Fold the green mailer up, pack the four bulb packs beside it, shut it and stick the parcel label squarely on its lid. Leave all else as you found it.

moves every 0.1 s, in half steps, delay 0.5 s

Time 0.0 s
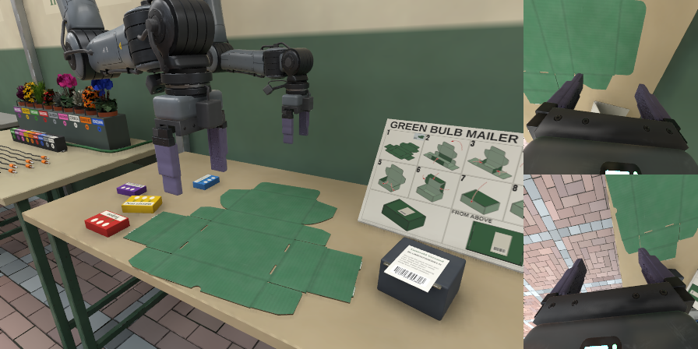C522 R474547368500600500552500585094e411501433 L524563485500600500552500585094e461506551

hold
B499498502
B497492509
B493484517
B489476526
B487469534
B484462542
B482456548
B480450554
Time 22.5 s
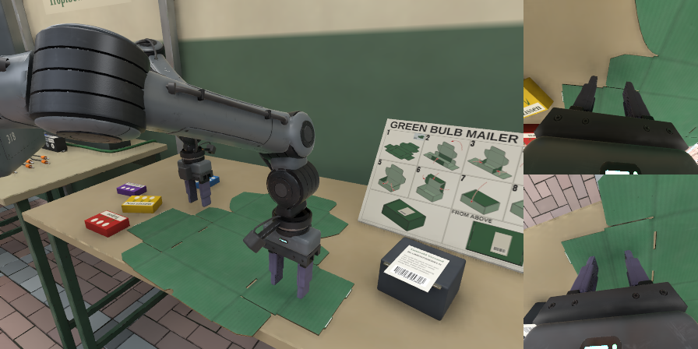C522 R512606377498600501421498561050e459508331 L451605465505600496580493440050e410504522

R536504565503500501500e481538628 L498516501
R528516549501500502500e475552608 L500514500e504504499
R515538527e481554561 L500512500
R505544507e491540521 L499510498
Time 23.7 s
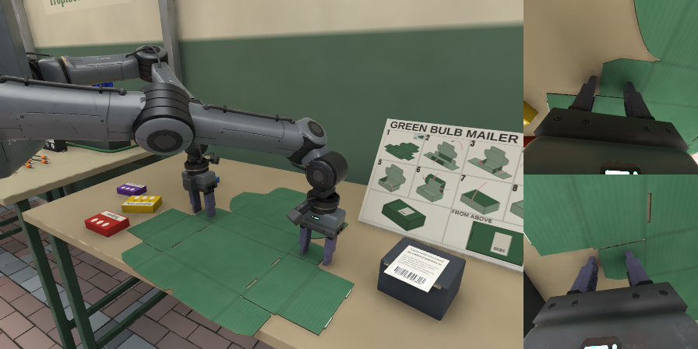C522 R528613407494600504420493560050e458526385 L453614463506600496580493440050e412509519

R479504512 L520502486
R483502511 L515502490
L515500490
R485500512
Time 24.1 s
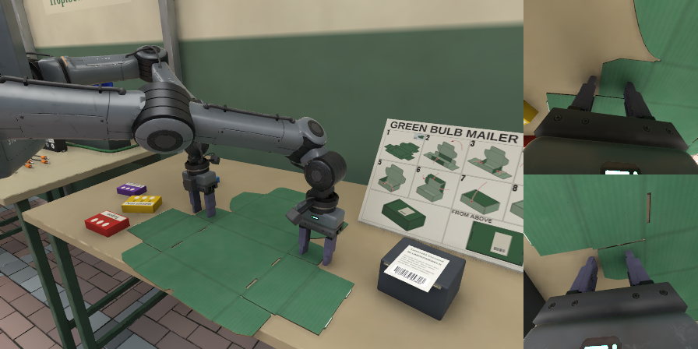C522 R528614408495600504420494560051e458526384 L454614463505600496580494440050e413509518

R485498512 L515496488
R485496512 L515492490
R485492512 L513488490
R485484512 L513476489
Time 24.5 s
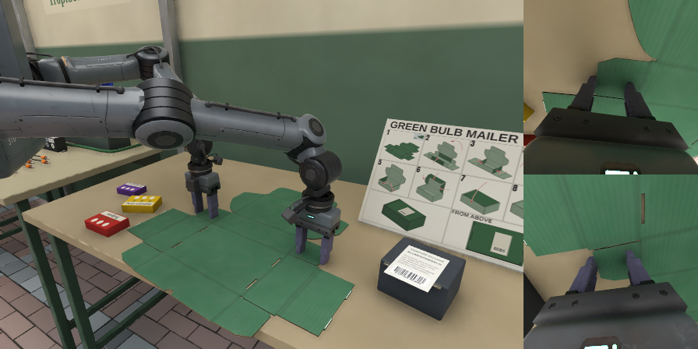C522 R526614408496600503421495561053e459524382 L455614462504600497580496440052e414509516

R484476513 L515466488
R479468517 L519460484
R471462520 L526456479
R461460528 L537454473495500493500
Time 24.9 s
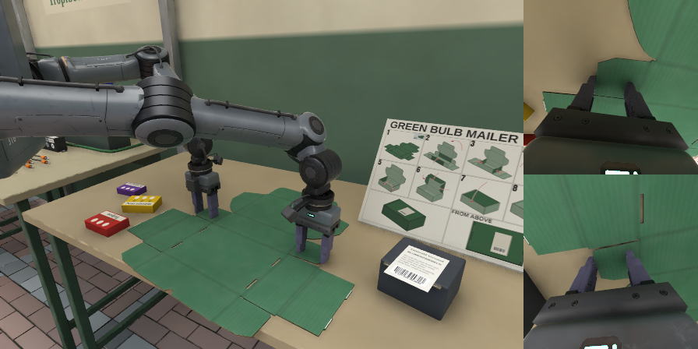C522 R526612408496600503421496561053e459523382 L456613462504600497580496440052e414509516

R453462533505498509500 L545456466495500491500
R443468541510498513500 L554464457490500487500
R435480549511498517500 L561478453487500484500e508496482
R428496552515498522500e502488484 L565498451485500478500e508510488
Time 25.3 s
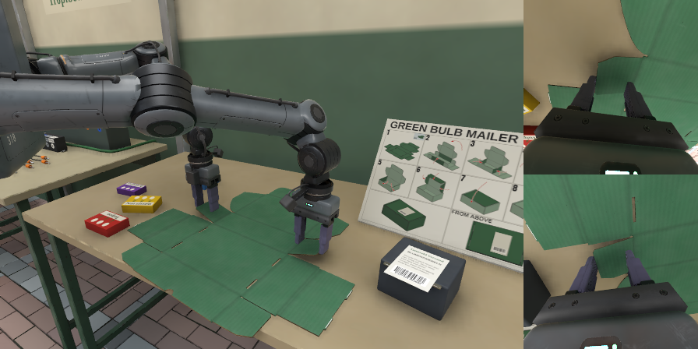C522 R525606409496600503421496561052e460518380 L457606461504600497580496440052e414506516

R427514554520498524500 L560518455482500475500e504528500
R430538551522498528500 L546540465481500473500e499542515
R436560544522498530500 L533554474481500473500
R454576531519498527500 L521556483482500477500
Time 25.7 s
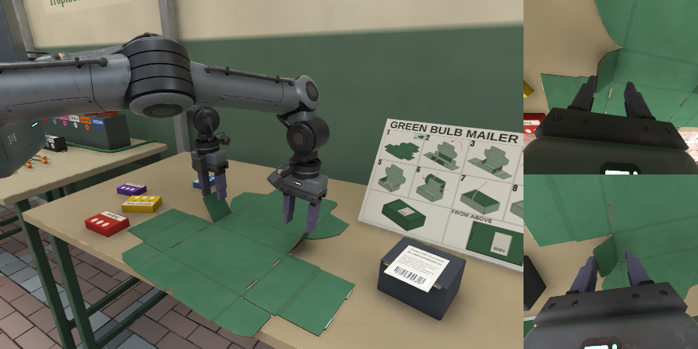C522 R518595415493600505421491561051e462509373 L465595455507600495580491440051e415500512

R476552516516498519500 L519544484486500482500
R495534504 L515538490491500488500
R499526498 L506530498
R497516499 L496516501
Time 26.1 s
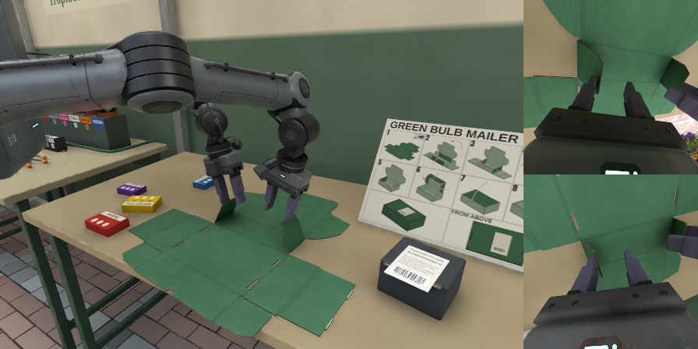C522 R505595425478596517424472558050e462508370 L478598445523596483576471442050e417503509

hold
hold
hold
hold
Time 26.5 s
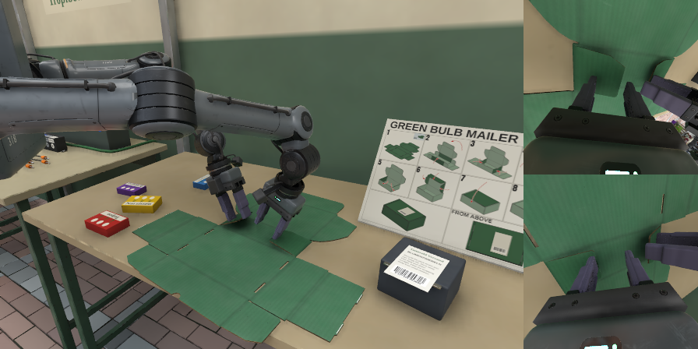C522 R500607428467591525427458555050e462519373 L482607442534591475573458445050e416513513

R499502498 L498498501
R503480497497500497500 L493476505504500505500
R511456489492500490500 L487452510508500510500
R530446478486500482500 L475446518514500518500
R547456467482500475500 L458456531518500525500e504446481
R555478459480500476500 L446476543519500527500e501458487
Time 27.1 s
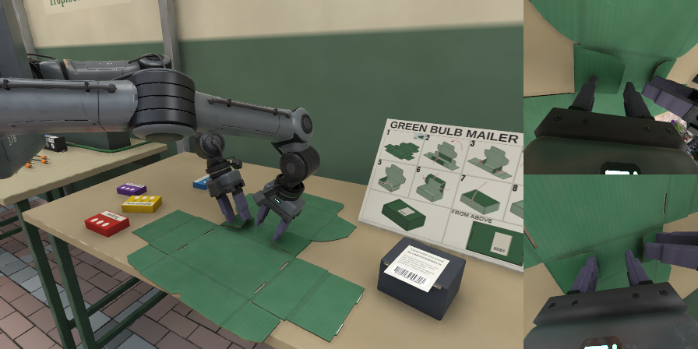C522 R500608428467591525427459555050e462519373 L482608442534591475572458445050e416514513

R554496451483500479500 L437496542518500525500e497472497
R530510439486500482500 L429510515514500520500
R502514422490500485500e507482414 L426516480511500513500
R471518404495500491500e503482381 L419518441505500509500
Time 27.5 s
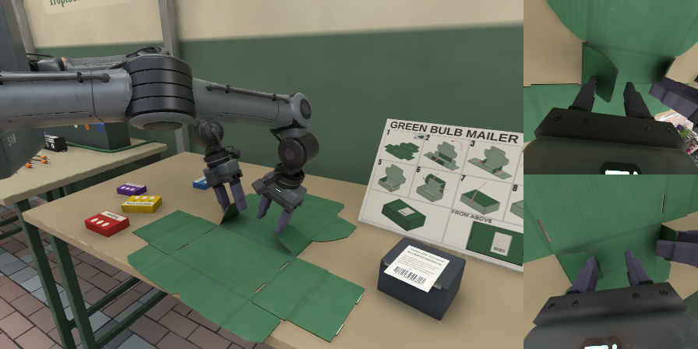C522 R504600426474595519424468557050e462513371 L478600445527594480575467443050e416508512

R450518393 L414520422
R448522389 L405524421
R454528387 L401528427
R458532387 L400532431500500500500
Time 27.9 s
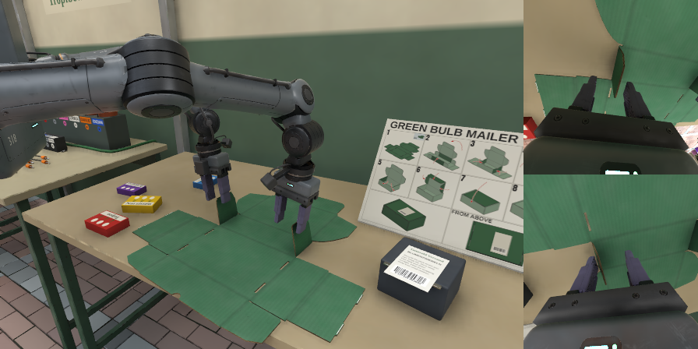C522 R514598415490599507421488560050e462509368 L465598452510599493579488440050e416501511

R461532389 L405530432e519524439
R467526403 L417526440
R474520427 L435520454
R486522463 L465520477
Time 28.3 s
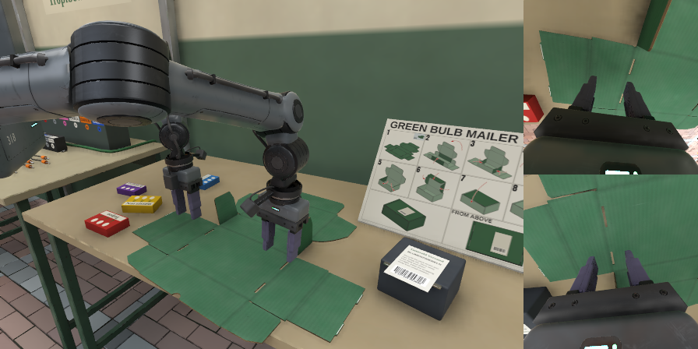C522 R505602392494600504420493560050e461507339 L446602437506600495580492440050e419504504

R496524489 L492524495
R501520502 L503520503
R501514502 L503514501
hold
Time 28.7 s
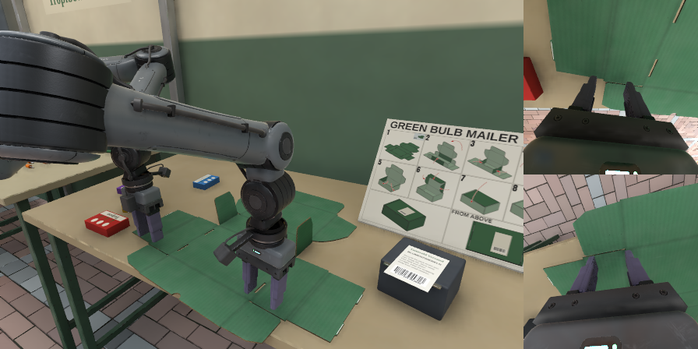C522 R497609368494600504420493560050e453510318 L425609422506600495580492440050e423510493

hold
R499502503 L500496500
R499492503501500502500 L500488500
R501480502 L500476500
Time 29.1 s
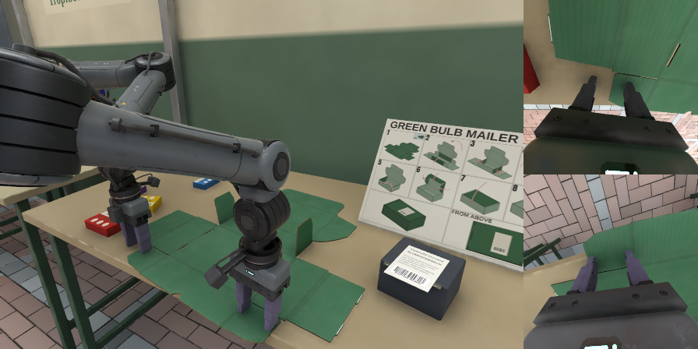C522 R495613363494600504420493560050e451512314 L420613420506600495580492440050e424514489

R504472499 L502472499
R512484491 L514484492
R519502484500502500500 L525500486
R519516484 L520516486500502500500
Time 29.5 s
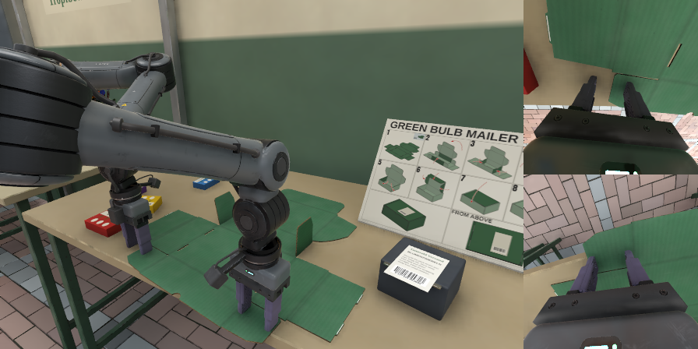C522 R495613363494600504420493560050e451512314 L420613419506600496580493440050e424514489

R513524489e505504509 L513526490
R505524496 L507524495
R502516499 L502518499
R502510499
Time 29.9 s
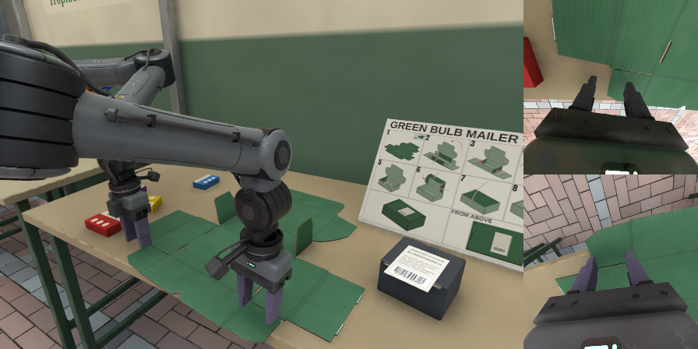C522 R496609362494600504420492560050e451510313 L422609419506600495580492440050e424511489

hold
R500506500
hold
L502506499
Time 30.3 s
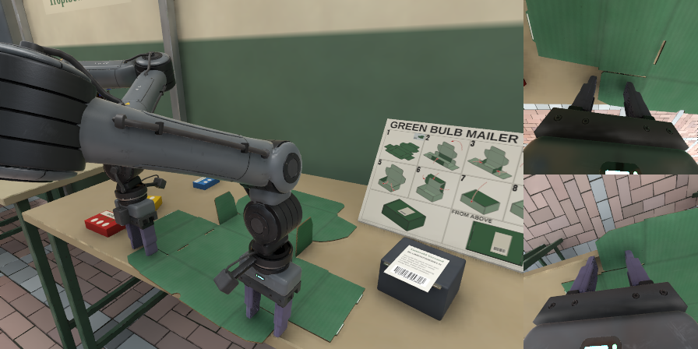C522 R499613360494600504421492561050e452511315 L425613416506600495579492439050e424514486

R493504505 L509504495
R485504512 L515504490
R481504516 L522502485
R482504514 L520502486
R483502511 L516502487
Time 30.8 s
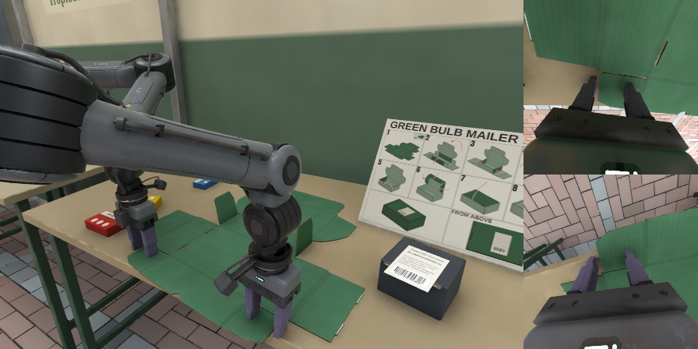C522 R499614360494600504421493561050e452512315 L425614416506600496579493439050e424514486

hold
R485500512 L515498488
R485498512
R485494512 L513494490
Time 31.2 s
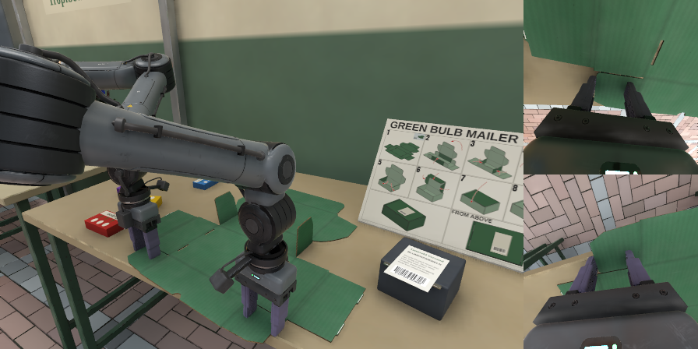C522 R498614361496600503421494561052e452512314 L427614415504600497579495439052e425514484

R485490512 L513488490
R484482513 L513476489
R482474515 L515468488
R478468519 L520460486e498470501
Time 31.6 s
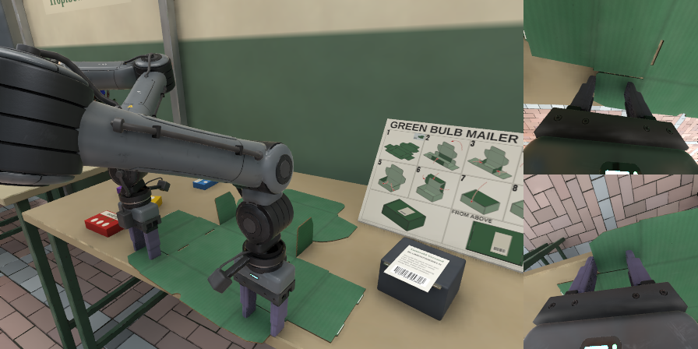C522 R497614361496600503421496561053e452512314 L427614415503600497579496439053e425514484

R470464522 L525456482
R460462530 L533456474
R452466538505498509500 L543460466495498491500
R443480546510498513500e497490499 L555474459490498487500
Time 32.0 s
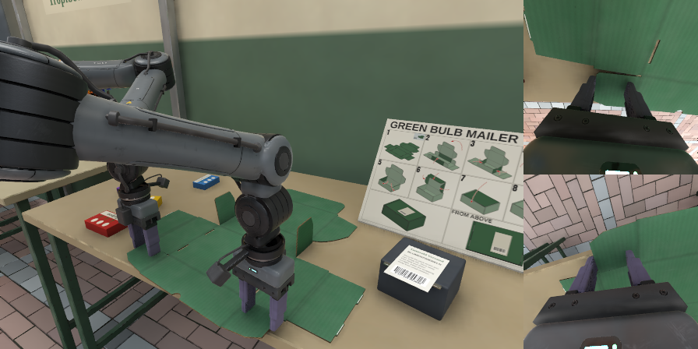C522 R497610361497600503421496561053e451511313 L427611415504600497579495439052e425513484

R434496551514498518500 L561492453487500484500
R427514556518498523500 L565512451482500477507
R425532557522498528500 L556534457478500470500
R427550554526498533500 L536556471478500470500
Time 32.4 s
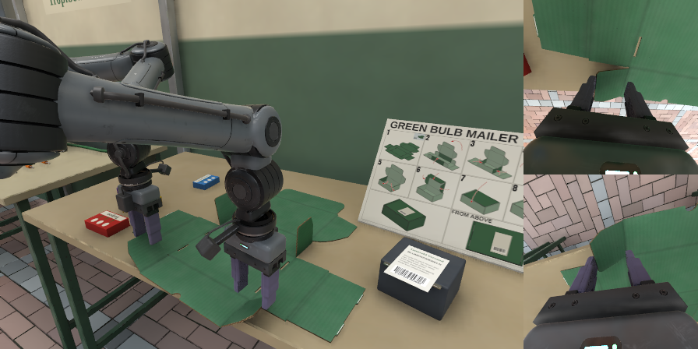C522 R493600364497600502421496561053e450507311 L431601412503600497579496439053e424506483

R484508513500500500500 L479504517501500504500
R493508503497500497500 L467472526
L498480505503500501500
L508498493
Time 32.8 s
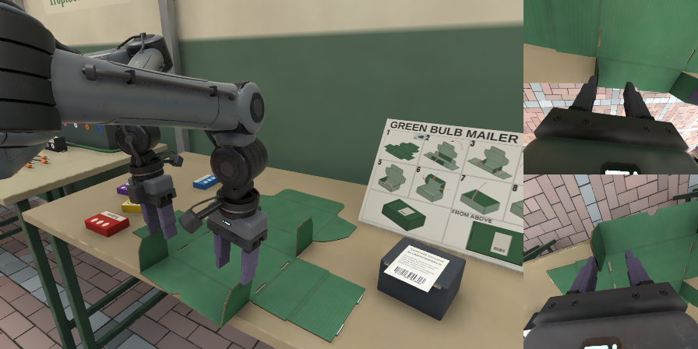C522 R484593371489599508422486561051e449504311 L445593401514598490578483440048e424502479

hold
hold
R496508500
hold
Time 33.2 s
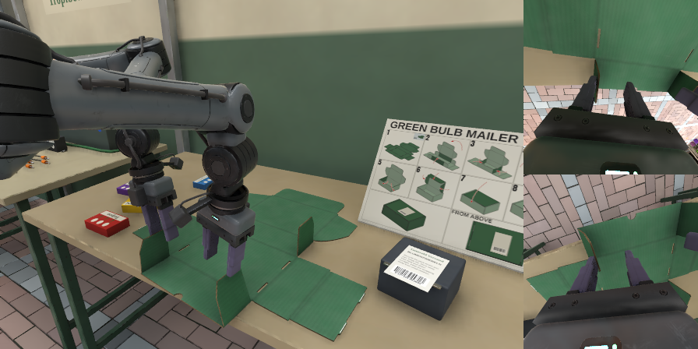C522 R479593376486598510423483561050e448505310 L444595403514598489578482440050e424504479

hold
hold
hold
hold
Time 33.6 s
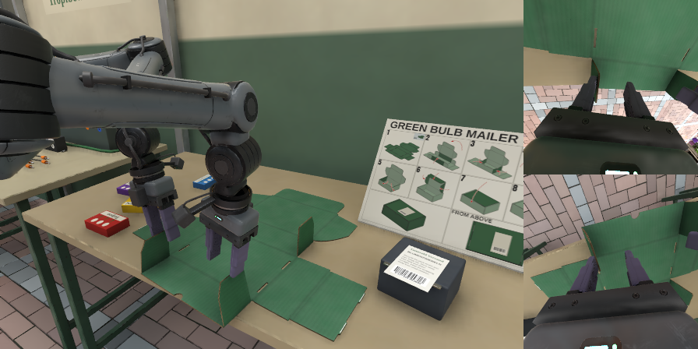C522 R480593375486598511423482561050e449505310 L444594402515598488578481440050e424504479

R513508484497498499500 L483502511504498505500
R533508470495496493500e502488506 L466506522506498510500
R542516464495496491500e503482507 L458512529509500512500e498492507
R544524464493498492500e504490509 L453520533509500512500e497480503
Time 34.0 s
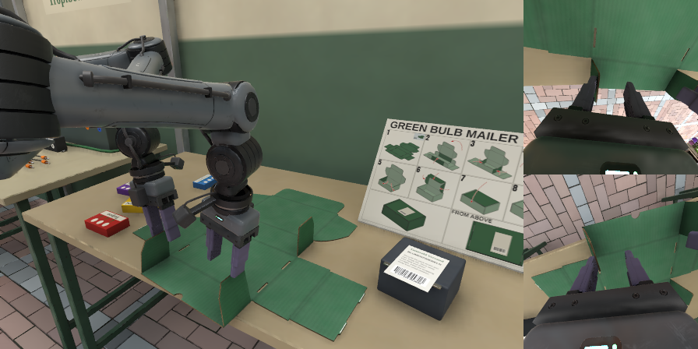C522 R480593375485598511423482561050e449505310 L445594402516598488578481440050e424504479

R540532465493500494500 L451524534e496486512
R536534471 L458524531503500503500
R523532482 L475522518
R509526495 L493518505
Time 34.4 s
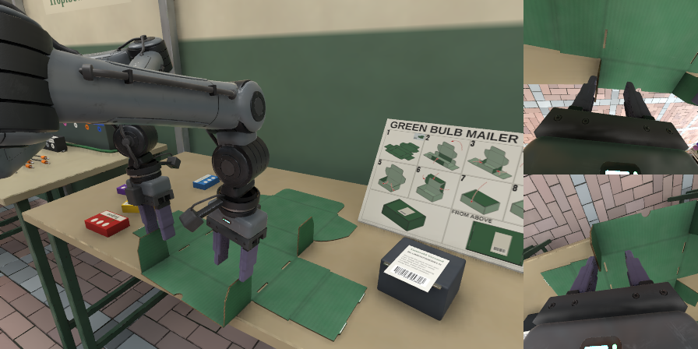C522 R485593371489599509421486560050e449504311 L440595405511599492579486441050e424504480

R493516505 L509512495
R484504513 L518504486
R479494517 L523494482
R475486518503500501500 L525486482497500499500
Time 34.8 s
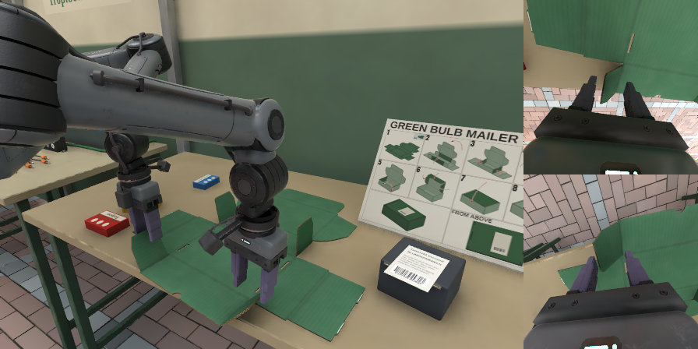C522 R494600364492600505421491560050e450504313 L431600412506600496580492440050e424502482

R467482526505500507500 L534482476495500493500
R457484532506500510500 L542482469492500490500
R452492536512500515500 L546490465488500485500e502512499
R450502537517500521500 L550502463486500480500
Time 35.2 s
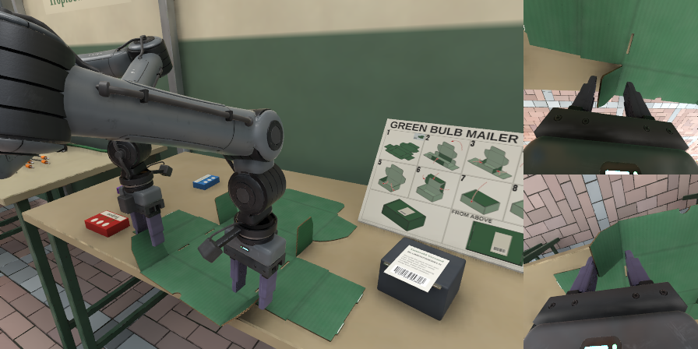C522 R492603366492600505420491560050e450505313 L433602410506600496580492440050e424504481

R453514533518500525500 L546516465482500477500
R460526530518500525500 L540526470482500475500
R468536523514500520500e507522506 L531534480483498479500
R477538518512500515500e505518509 L522538485487500484500
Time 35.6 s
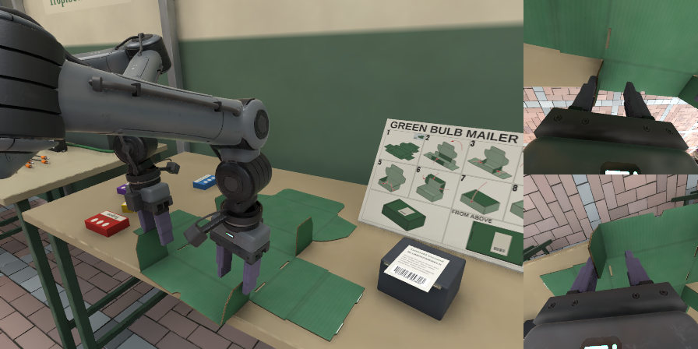C522 R484599372487599509421484559050e450505312 L441598404512599491579485440050e424502478

R487532510508500510500 L513532490494500490500
R493524505 L506524493
R496514501
L500504500
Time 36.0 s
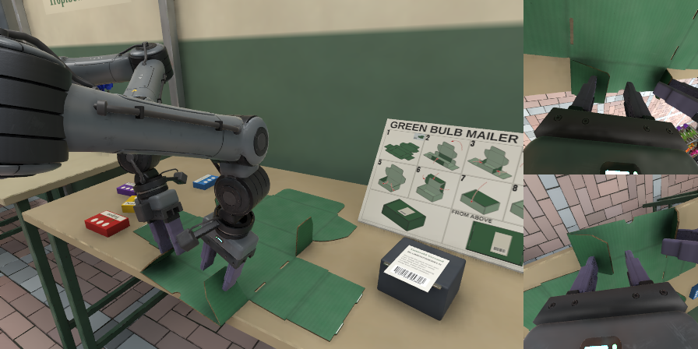C522 R475603379470593522426463556050e450509311 L450602397528594479575465444050e425508479

hold
hold
hold
R500502500500500500500 L498500501
